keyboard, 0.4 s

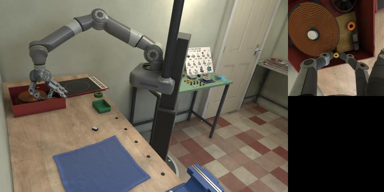R -524 648 1119, -1 100 0, 97 1 24, 16, tips 0 -20 176, 30 128 154, 0 20 177, -30 126 155. Base. Camera 1615, 5 46 89, 99 -12 0

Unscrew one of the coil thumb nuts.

> r11 e12 z4 thumb 0 -3 0
